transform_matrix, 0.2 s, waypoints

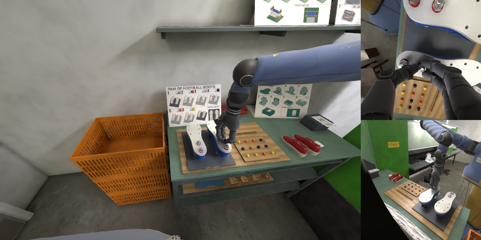R 626 -28 148, 0 0 -100, 79 62 0, 5, tips 0 -16 176, 15 9 177, -15 14 177. Base. Camera 136 28 639, 72 29 -64, 37 -93 0
matrix: -0.616 0.788 0.000 0.626 0.788 0.616 -0.001 -0.028 -0.001 -0.001 -1.000 0.148; gripper: 0.005; thumb: 0.000 -0.016 0.176; index: 0.015 0.009 0.177; middle: -0.015 0.014 0.177
base: 0.000 0.000 0.000

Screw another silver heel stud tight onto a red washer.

matrix: -0.637 0.771 -0.001 0.628 0.771 0.637 0.000 -0.029 0.001 -0.001 -1.000 0.150; gripper: 0.000; thumb: 0.000 -0.009 0.173; index: 0.015 0.005 0.175; middle: -0.015 0.010 0.175
